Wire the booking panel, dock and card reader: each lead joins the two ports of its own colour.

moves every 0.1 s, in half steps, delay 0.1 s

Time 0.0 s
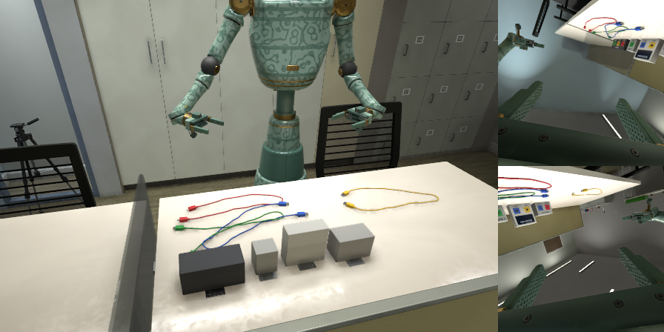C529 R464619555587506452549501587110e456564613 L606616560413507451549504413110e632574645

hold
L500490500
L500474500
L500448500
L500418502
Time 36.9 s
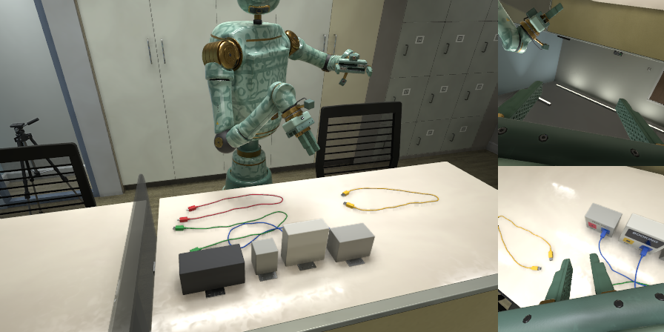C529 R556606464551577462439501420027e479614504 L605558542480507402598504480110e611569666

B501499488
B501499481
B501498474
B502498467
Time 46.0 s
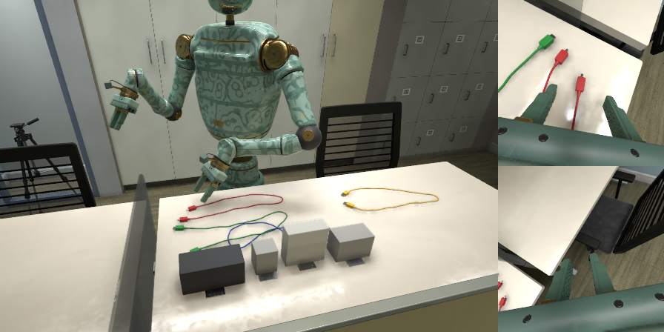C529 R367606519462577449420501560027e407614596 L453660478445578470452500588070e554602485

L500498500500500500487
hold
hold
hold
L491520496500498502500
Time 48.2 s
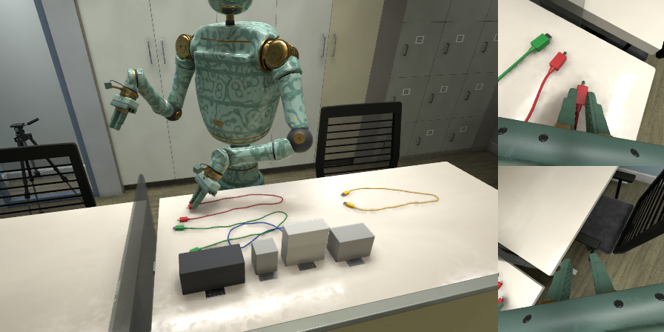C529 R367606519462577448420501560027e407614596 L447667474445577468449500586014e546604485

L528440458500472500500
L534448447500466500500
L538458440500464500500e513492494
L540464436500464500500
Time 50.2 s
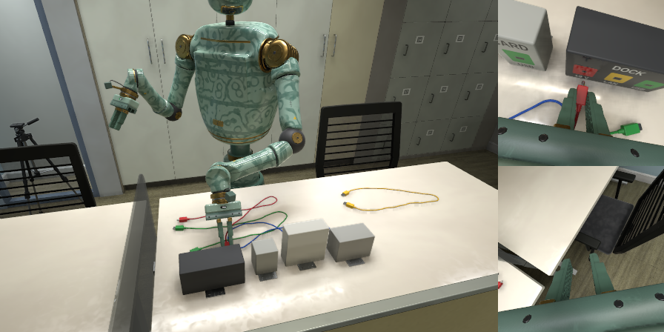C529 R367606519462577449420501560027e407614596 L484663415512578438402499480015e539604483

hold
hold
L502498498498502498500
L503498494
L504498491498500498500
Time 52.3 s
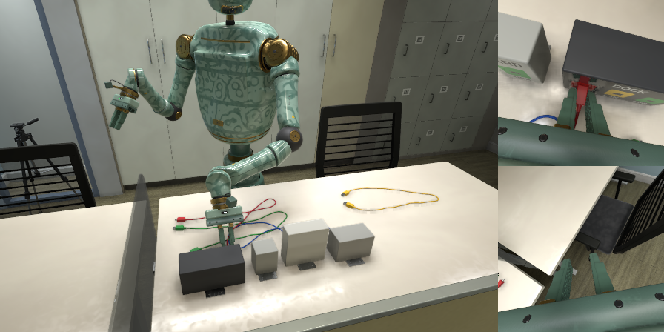C529 R367606520462577448420501560027e407614596 L486663409514578439402500478015e537603481

L509496463
L510498459
L501504496500500500500
hold
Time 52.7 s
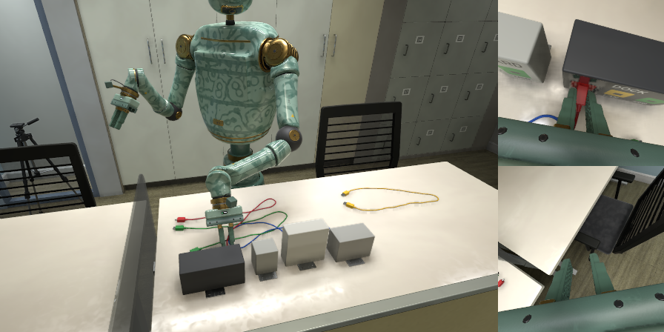C529 R367606520462577448420501560027e407614596 L486663409514579440403501478015e536602480

hold
hold
hold
hold
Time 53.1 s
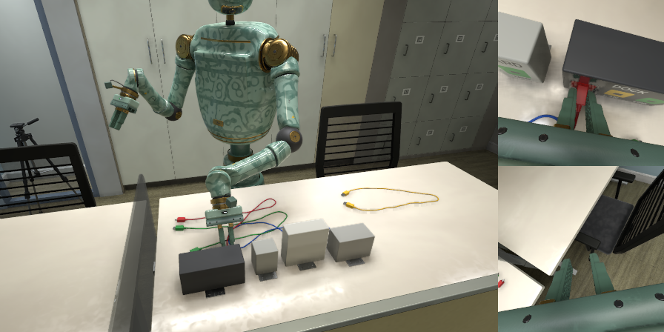C529 R367606519462577448420501560027e407614596 L486663409514578440403501477015e536603481

L500504498
L500504502
L500504498
L501504494
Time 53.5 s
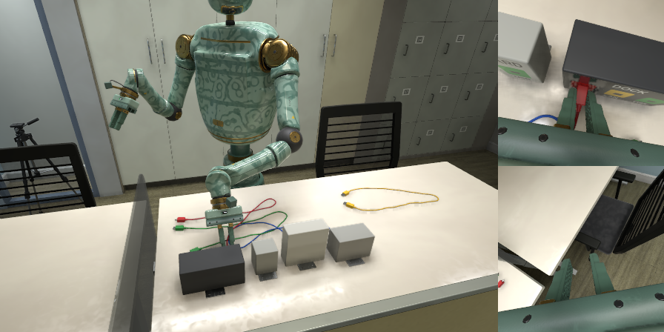C529 R367606519462577448420501560027e407614596 L486663409515578439403501477015e537603481

hold
hold
hold
Le497504506
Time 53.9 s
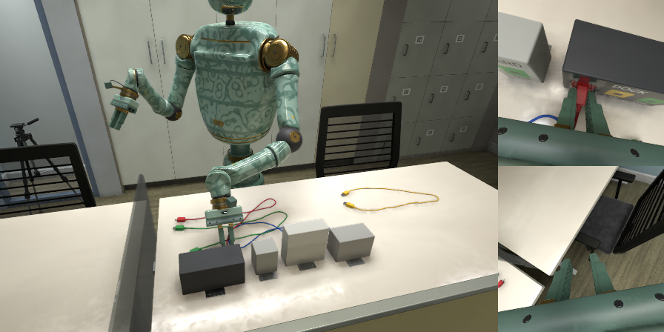C529 R367606519462577448420501560027e407614596 L486663409515578439403501477015e536603481

Le488516520
Le480524533
Le475526536
Le473524538
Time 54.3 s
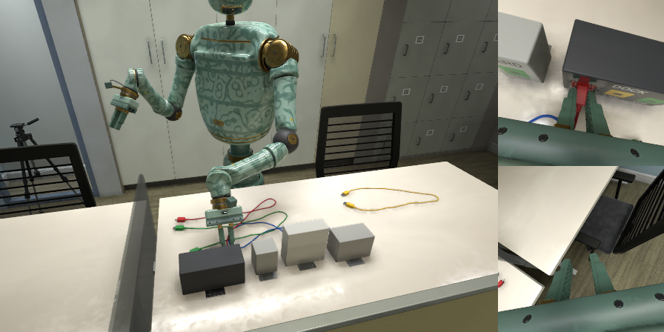C529 R367606520462577448420501560027e407614596 L485663409515578439403501478015e534606485

Le469522537
Le467516535
L503504494
hold
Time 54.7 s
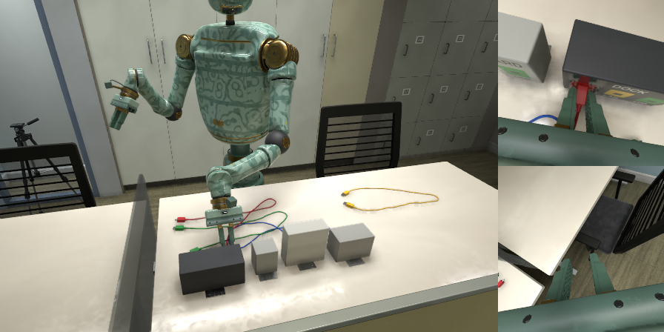C529 R367606520462577448420501560027e407614596 L485663409514578439403501478015e528611494

hold
hold
L500500498
hold
hold
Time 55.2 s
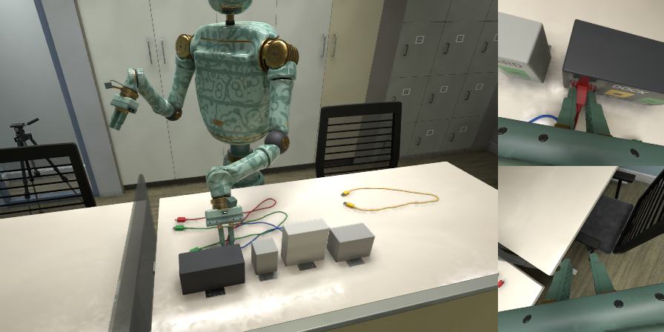C529 R367606519462577448420501560027e407614596 L485663409514578439403501478015e527611494

hold
L500500500
hold
hold
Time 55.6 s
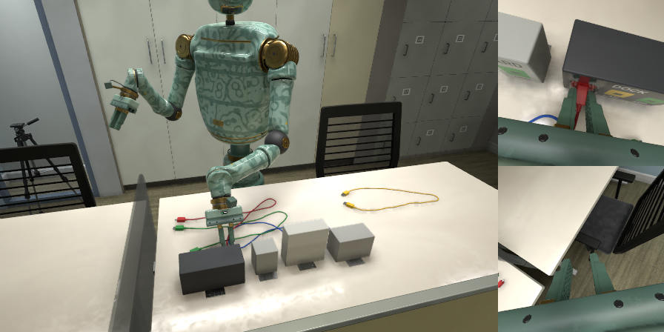C529 R367606519462577448420501560027e407614596 L485663409514578440403501478014e527611494

hold
L500500500500500500515
hold
L500500500500500500497
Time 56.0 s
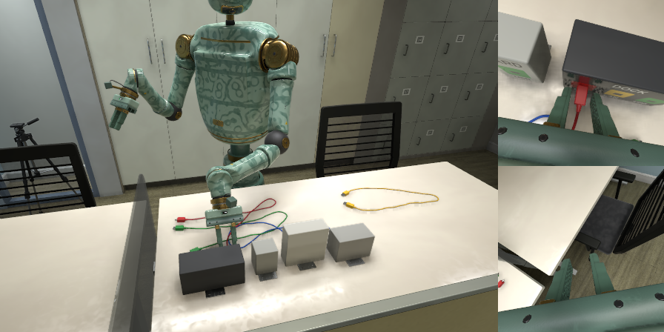C529 R367606519462577448420501560027e407614596 L485663409514578439403501478030e527611494

L500496502
L502492502
L496482509500508500500
L490470519500520500500
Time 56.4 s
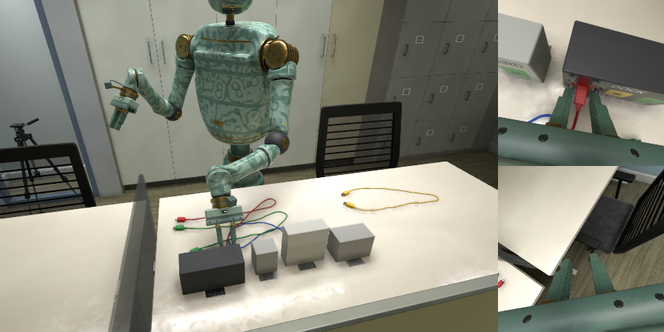C529 R367606519462577448420501560027e407614596 L485662409514578439402500478027e527611495

L485464526500530500500
L482466531500534500500
L480472533500536500500
L475474534500536500500
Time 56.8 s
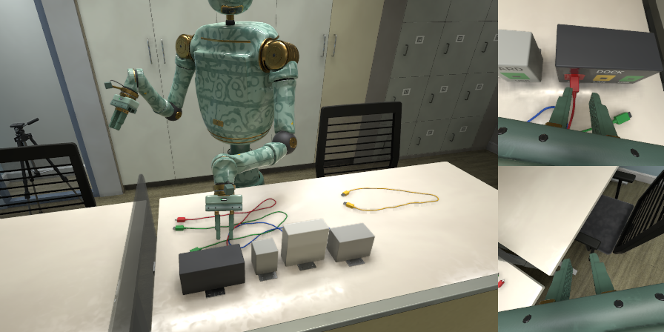C529 R367606519462577448420501560027e407614596 L482654416500578438400500501027e535613498

L473478536500536500500e543494498
L472482540500536500500
L472486540500536502500
L472490540500538502500
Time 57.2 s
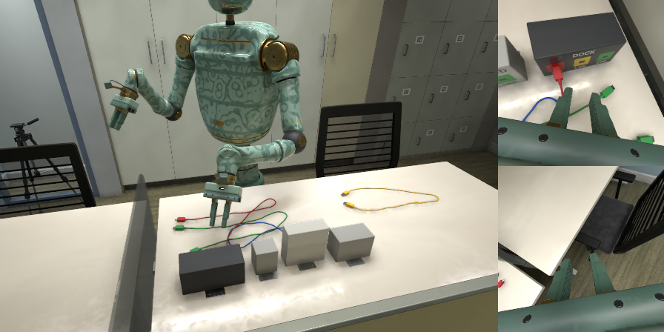C529 R367606519462577448420501560027e407614596 L476650424482578440404500529027e544612498

L468492541500538500500
L468494541500536500500
L470498541502536500500
L470500541502536500500
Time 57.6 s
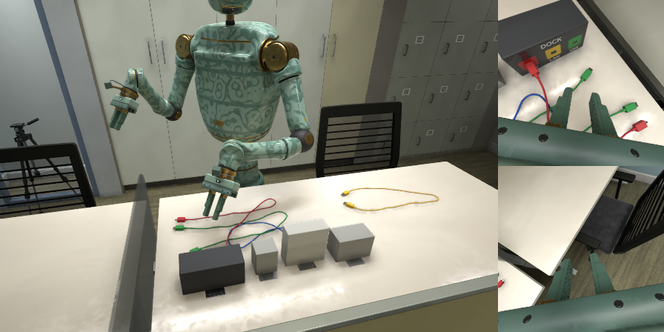C529 R367606519462577448420501560027e407614596 L469648433466578447416501555027e550610497

L468502541500536502500
L468506541500536502500
L468508541500536500500
L468510539500536500500
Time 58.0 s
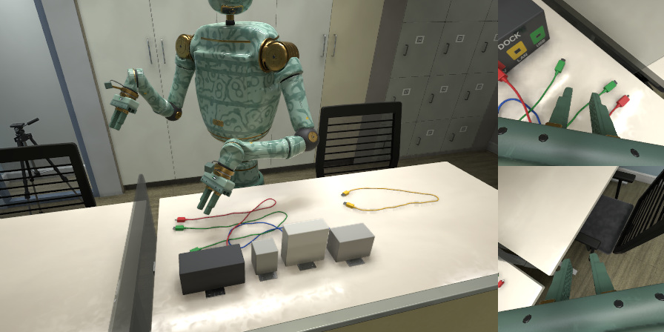C529 R367606519462577448420501560027e407614596 L463649441454578457432500573027e554608494

L468514539500536500500
L469516537500536500500
L469520537502536500500
L469522533502536502500
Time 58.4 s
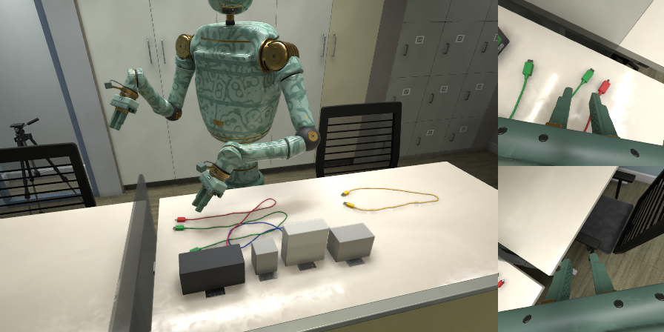C529 R367606519462577448420501560027e407614596 L455653451443578473458500591027e554605490

L472526527500536502500
L478528522500536500500
L483524517500534500500
L490516508500530500500
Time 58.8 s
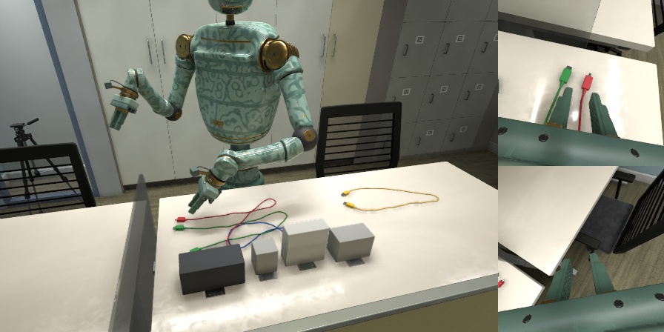C529 R367606519462577449420501560027e407614596 L449659457438578490484500599027e551603485

L495508503500518500500
hold
L500498502500502500500
hold
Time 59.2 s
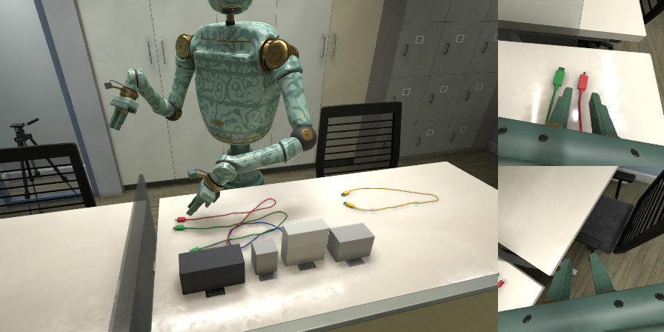C529 R367606519462577448420501560027e407614596 L448661457437578497495500600027e549601482

L500500500
L491512502
L477528506
L468536506
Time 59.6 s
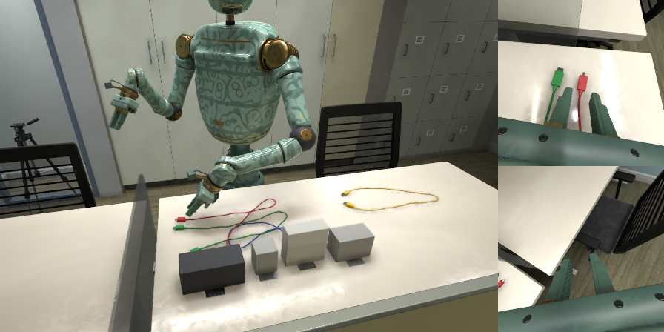C529 R367606519462577448420501560027e407614596 L446663458437578498496500600027e548602482

L469536502
L478528500
L486518499
L494508499500500500500
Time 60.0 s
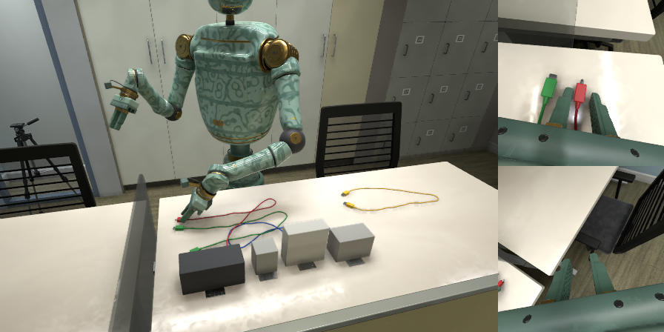C529 R367606519462577449420501560027e407614596 L440670458437578498496500600027e540605484

hold
hold
L500498500500500500473
hold
hold
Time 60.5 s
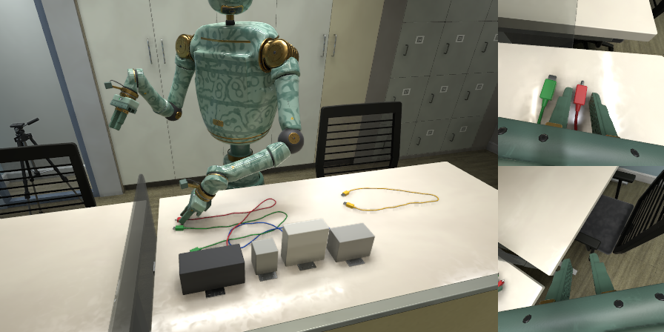C529 R367606519462577448420501560027e407614596 L440671458437578498496500600015e538605484

hold
L502496500
L506484501
L518468499500498500500
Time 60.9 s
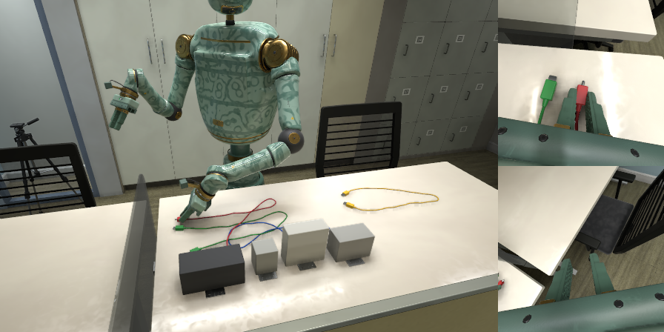C529 R367606519462577448420501560027e407614596 L440670458437578498496500600015e539605484

L547452497500488500500
L574446494500476502500
L587452492500470502500
L594462489500468500500
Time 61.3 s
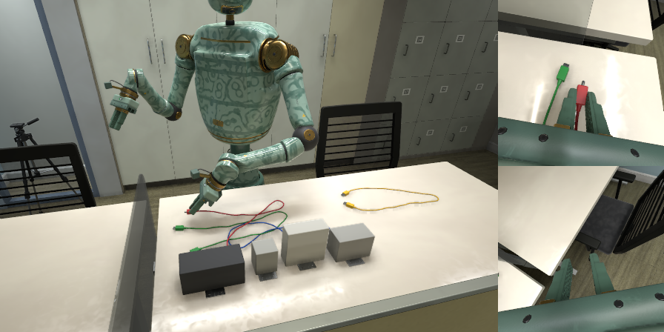C529 R367606519462577448420501560027e407614596 L452660457438577489484500599015e551602484

L598470488500466500500
L600474488500466500500
L602478489500466502500
L602482489500466502500
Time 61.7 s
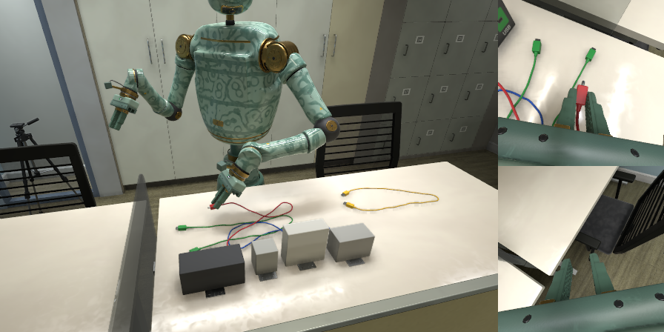C529 R367606519462577448420501560027e407614596 L474653454442577474459500591015e571597490

L602484489500466500500
L604486487498466500500e564464549
L604490487498466500500e557466553
L606492487500466500500e551466554
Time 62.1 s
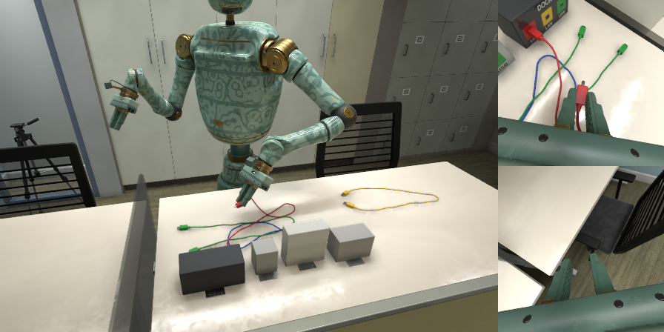C529 R367606519462577448420501560027e407614596 L496650452450577460437500578015e587588499

L606492487500466500500e546468558
L606494487498464500500e539470562
L607498485498464500500e531476565
L610500486500464498500e524482566
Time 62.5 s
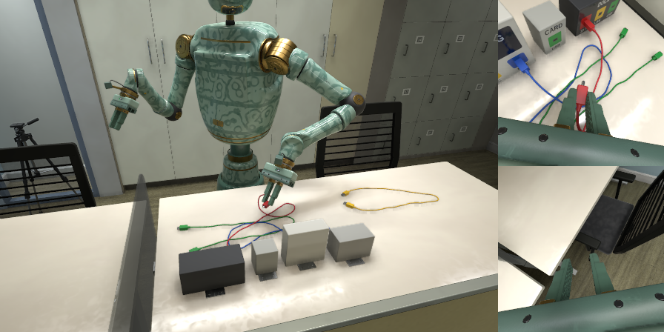C529 R367606519462577448420501560027e407614596 L516648449460577450422500562015e597580511

L610502486500466498500e518486565
L611504484498466500500e513488561
L611508484498464500500e506492554
L608512486498464500500e501498547
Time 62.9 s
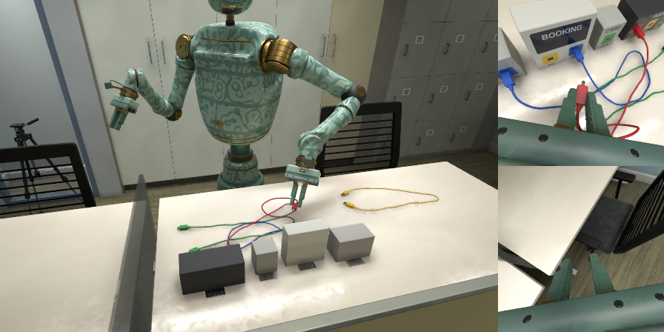C529 R367606519462577448420501560027e407614596 L540648446474577441408500540015e602576524

L607514485500464500500
L607520483500466498500
L604526479500466498500
L596534477498464500500
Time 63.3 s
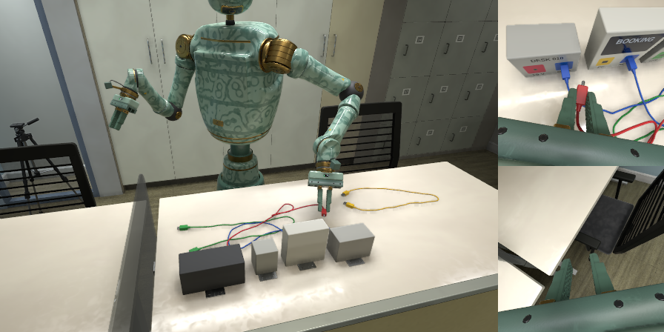C529 R367606519462577448420501560027e407614596 L566652442492577436401500512015e602575532

L579542478498464500500
L557544480500466500500
L531536486500472500500
L514524490500478500500
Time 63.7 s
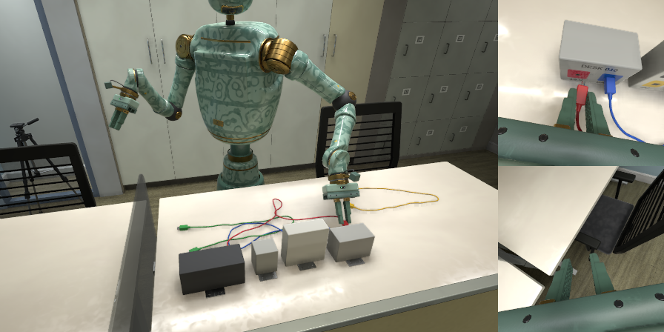C529 R367606519462577448420501560027e407614596 L582661437509576436401499486015e597584534

L505510497500488500500
hold
hold
L500500500
hold
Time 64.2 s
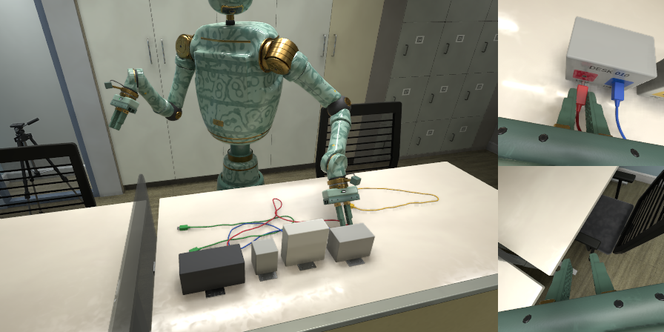C529 R367606519462577448420501560027e407614596 L583663436514576436402499478015e593590534

L500500498498498500500
L501500496
L501500492
L502500490
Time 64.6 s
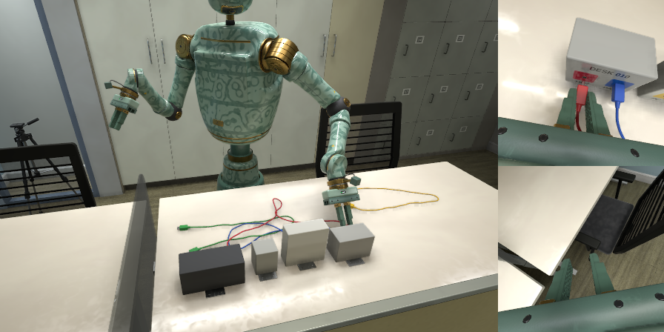C529 R367606519462577448420501560027e407614596 L583663436514575436403500478015e592591534

L502500490
L502498490
L502498490
L503498486498500498500
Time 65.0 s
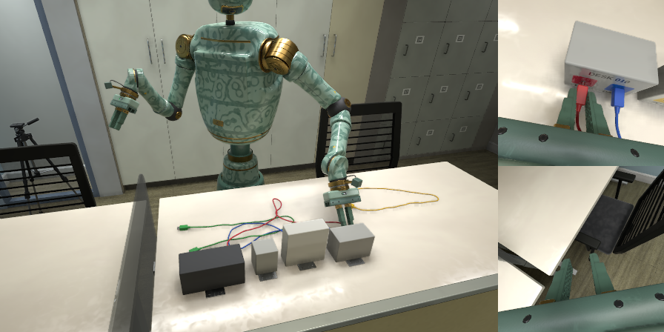C529 R367606519462577448420501560027e407614596 L583663434514576436403499478015e592591532

L505498485
L506500481498500500500
L506500479
L506500477
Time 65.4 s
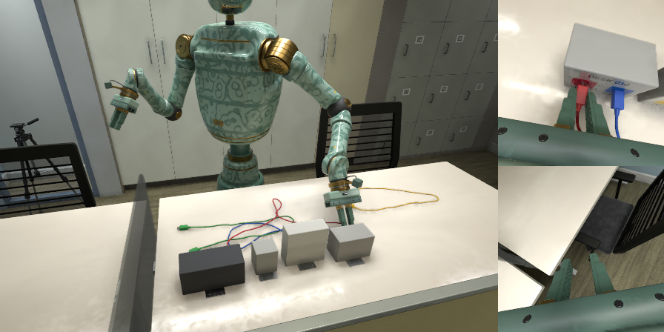C529 R367606520462577448420501560027e407614596 L583663433515576437403500478015e592591531

L507500475
L507500475
L508500471
L509500465
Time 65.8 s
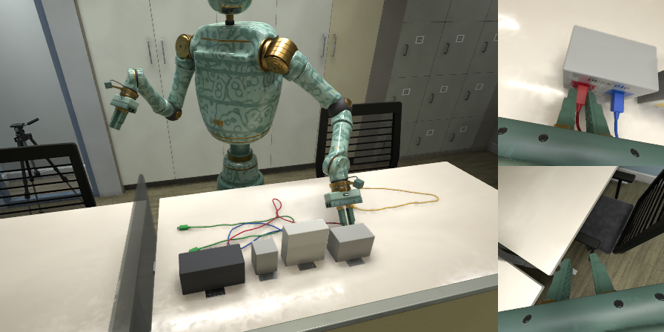C529 R367606520462577448420501560027e407614596 L583663432514577438403500477015e593590529

L509500461
L503504496500500500500
hold
hold
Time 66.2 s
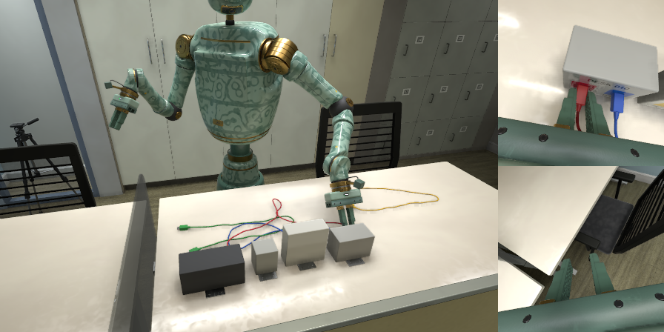C529 R367606519462577448420501560027e407614596 L583663432514578439403500477015e593589528

hold
hold
hold
L500504498
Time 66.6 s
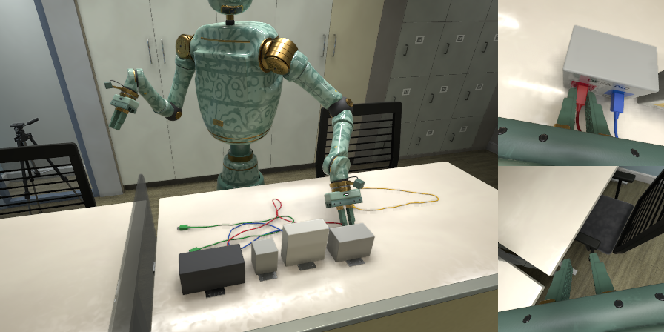C529 R367606519462577448420501560027e407614596 L583663432514578438403500477015e593590529

L500504500
L500504498
L501504494
L501504492
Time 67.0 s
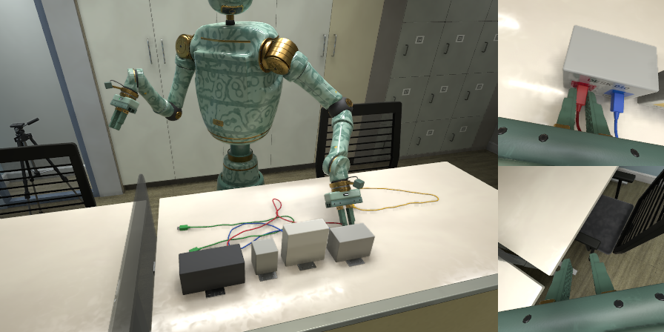C529 R367606519462577448420501560027e407614596 L583663432514577438403500477015e593590529

hold
hold
L500502498
hold
hold
